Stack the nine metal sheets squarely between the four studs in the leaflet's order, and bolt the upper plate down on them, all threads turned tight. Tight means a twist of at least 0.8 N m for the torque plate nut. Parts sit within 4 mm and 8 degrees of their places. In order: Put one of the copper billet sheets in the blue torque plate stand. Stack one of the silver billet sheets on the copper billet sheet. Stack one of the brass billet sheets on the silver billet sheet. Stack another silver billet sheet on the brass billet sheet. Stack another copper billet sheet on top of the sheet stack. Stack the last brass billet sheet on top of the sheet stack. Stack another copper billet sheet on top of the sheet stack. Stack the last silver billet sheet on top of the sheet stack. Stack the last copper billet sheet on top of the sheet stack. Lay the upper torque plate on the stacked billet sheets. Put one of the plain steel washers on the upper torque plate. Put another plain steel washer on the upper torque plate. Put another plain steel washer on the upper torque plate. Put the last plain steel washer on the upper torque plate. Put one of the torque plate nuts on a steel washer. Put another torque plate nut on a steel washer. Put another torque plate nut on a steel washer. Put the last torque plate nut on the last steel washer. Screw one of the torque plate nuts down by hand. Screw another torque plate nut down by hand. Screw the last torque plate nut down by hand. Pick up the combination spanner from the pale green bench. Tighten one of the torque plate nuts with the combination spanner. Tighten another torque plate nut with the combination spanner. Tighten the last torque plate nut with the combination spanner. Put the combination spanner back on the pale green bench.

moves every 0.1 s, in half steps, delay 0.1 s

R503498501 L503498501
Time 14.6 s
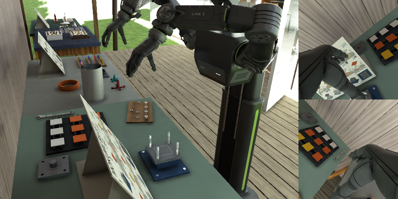C525 R460575563500600500412500453081t513490603i518589604m503590605r489590602l476588586e516525642 L493577474500600500588500547081t513510603i518411604m503410605r489410602l476412586e585534455

hold
R500496509498502501500
R495490522499504503500
R489486538497506503500e514504522
R486480555497510503500e521506532
R482476572495512504500e530508541
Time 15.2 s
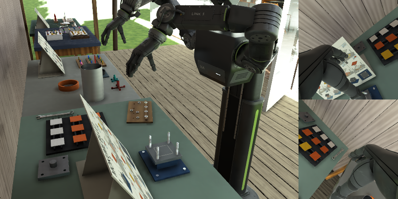C525 R459574567499600499411499455081t513490603i518589604m503590605r489590602l476588586e517526644 L493577474500600500588500547081t513510603i518411604m503410605r489410602l476412586e585534455

R483474587494514505500e535516552
R482476601491516504500e539524561
R485480610488516503500e542534567
R489486615487516501500e543544570
R493496615485514500500e541556571
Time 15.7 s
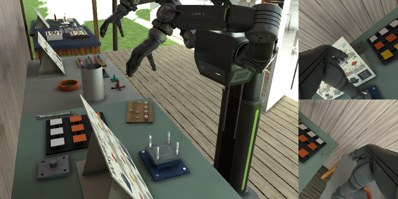C525 R455569586496600492407494465081t513490603i518589604m503590605r489590602l476588586e525530655 L493577474500600500588500547081t513510603i518411604m503410605r489410602l476412586e585534455

R497508609481512498500e537570571
R500522597480506496500e531580567
R504534580478500495500e521592561
R506544557477494493500e508600551
R507552530474488492500e496604539
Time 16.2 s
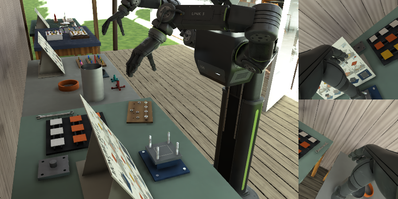C525 R454572606497597478405491471081t513490603i518589604m503590605r489590602l476588586e532545671 L493577474500600500588500547081t513510603i518411604m503410605r489410602l476412586e584534455

R507554497473484490500e479606525
R507550466473478488500e461608511
R508540437473474488500e443600495
R510530412473470490500e432584481
R514516392478466490500
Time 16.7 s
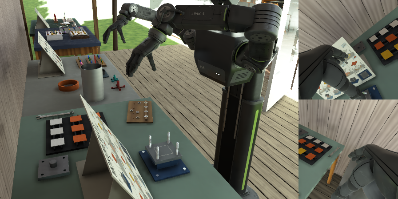C525 R455582602509591459409491460081t513490603i518589604m503590605r489590602l476588586e528567676 L493577475500600500588500547081t513510603i518411604m503410605r489410602l476412586e584534455

R520504381484464494500e418548456 L504500498
R526490374489462496500e416524446 Le498496501
R534480372496462500500e421500442 Le499496503
R540470372503460505500e423476434
R545462378509462511500e429454431
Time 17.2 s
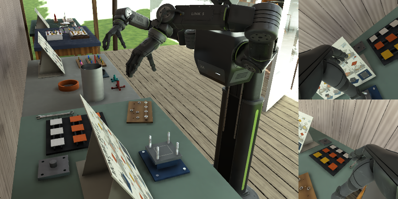C525 R460582578524586455421490439081t513490603i518589604m503590605r489590602l476588586e513576668 L493577474500600500588500547081t513510603i518411604m503410605r489410602l476412586e585534455

R544462394515466513500e445436437
R543462412520472515500e457426440
R540464429524478518500e470418443
R534464445525482521500e485412452
R528466461525488521500e498410457
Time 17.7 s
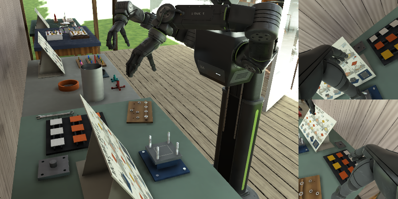C525 R468575558523593472438492422081t513490603i518589604m503590605r489590602l476588586e501564655 L493577474500600500588500547081t513510603i518411604m503410605r489410602l476412586e585534456

R523466474525492521500e510408465
R517468485525496521500e517416470
R511470495523500520500e521422475
R506472504522502519500e526432479
R503474507518504516500e526440484
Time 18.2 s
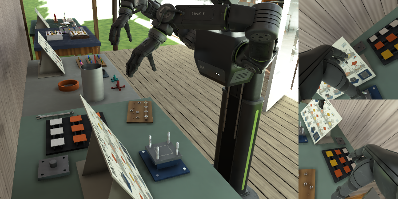C525 R471569554510599490442497418081t513490603i518589604m503590605r489590602l476588586e503546648 L493577474500600500588500547081t513510603i518411604m503410605r489410602l476412586e585534456

R502476510516504515500e525450487
R501480511512504512500e522460490
R500484509509504509500e518470492
R501488506
hold
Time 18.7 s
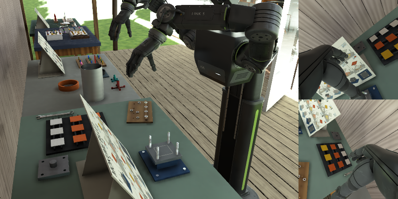C525 R470565556501600499440500420081t513490603i518589604m503590605r489590602l476588586e508536646 L493577474500600500588500547081t513510603i518411604m503410605r489410602l476412586e585534456

hold
R503498501
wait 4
R504498500
hold
hold
R504498500
hold
hold
L514506498500508500500
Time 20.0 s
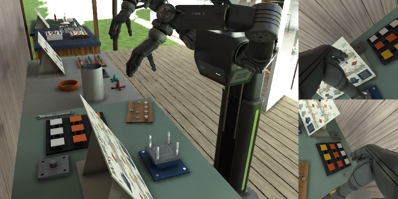C525 R471565557500600500440500420081t513490603i518589604m503590605r489590602l476588586e509535645 L493577474500600500588500547081t513510603i518411604m503410605r489410602l476412586e585534456

L530514497500518500500
L546526494500530500500
L560532492500540500500
L568538491500546500500
L571540492500548500500
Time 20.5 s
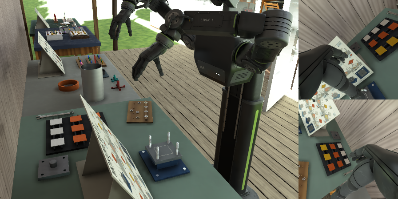C525 R471565557500600500440500420081t513490603i518589604m503590605r489590602l476588586e509535645 L501582473500600500595500531081t513510603i518411604m503410605r489410602l476412586e591538451

L571542492500550500500
L571542492502550499500
L571542492502548499500
L567538493502546499500
L557532494500538500500
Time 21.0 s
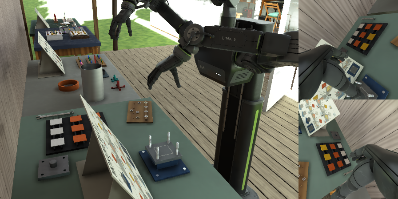C525 R471565557500600500440500420081t513490603i518589604m503590605r489590602l476588586e509535645 L515590471499600500600501496081t513510603i518411604m503410605r489410602l476412586e606550442

L545524497500530500500
L528514498500518500500
hold
hold
hold
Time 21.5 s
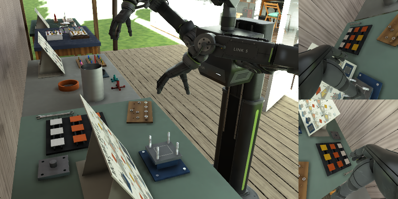C525 R471565557500600500440500420081t513490603i518589604m503590605r489590602l476588586e509535645 L522595471499600500598501479081t513510603i518411604m503410605r489410602l476412586e615558440

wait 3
L503498501
hold
hold
B502502501
B507509502
L502500499 B515520504
B523530507
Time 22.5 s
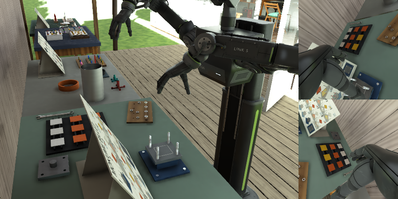C525 R471565556500600499440500420081t513490603i518589604m503590605r489590602l476588586e508535643 L522594470499600499598501480081t513510603i518411604m503410605r489410602l476412586e615558438

R502500486503500501500 L503504488502500499500 B529539509
B534545510
B538550511
B540552512
B540552512
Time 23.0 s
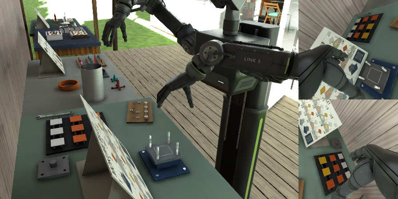C525 R467565525500600500443500418081t513490603i518589604m503590605r489590602l476588586e502535615 L521595441500600500599500483081t513510603i518411604m503410605r489410602l476412586e615558413

B537550511
B534545510
B529538509
B522529507
B514519505
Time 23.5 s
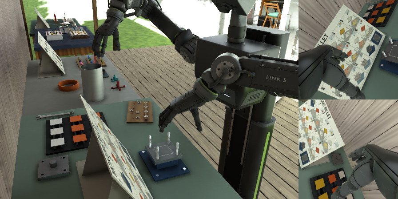C525 R464565488500600501446500416081t513490603i518589604m503590605r489590602l476588586e496535581 L522595407500600500599500487081t513510603i518411604m503410605r489410602l476412586e616558383

B507509502
hold
hold
hold
hold
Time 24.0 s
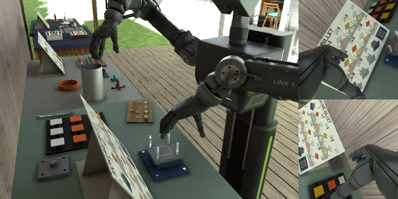C525 R464565483500600500447500415081t513490603i518589604m503590605r489590602l476588586e495535574 L522594401500600500599500487081t513510603i518411604m503410605r489410602l476412586e617557377

hold
hold
R502498504
hold
hold
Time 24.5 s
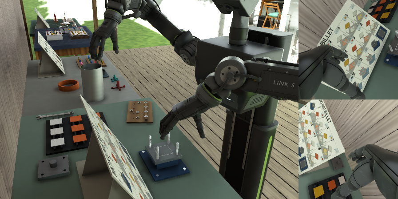C525 R464565482500600500447500415081t513490603i518589604m503590605r489590602l476588586e494535573 L522595400500600500599500487081t513510603i518411604m503410605r489410602l476412586e617558377

hold
hold
hold
Ri501500500r500495501l500499500
Rm501500500r500472498l501485506
Ri502500500m502500500r501448478l504459500
